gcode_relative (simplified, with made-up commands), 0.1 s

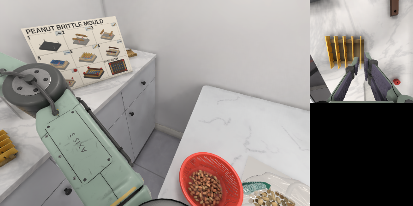R 419 622 94, 0 0 -100, 51 86 0, 13. Base. Head 9 43. Camera 238 13 450, 73 11 -68, 15 -99 0

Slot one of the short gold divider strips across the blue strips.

G91 G1 X6.1 Y-4.0 Z-0.6 A0.0 B0.0 C-0.4 S13.0
M100 (base) -0.1 -0.2 0.5
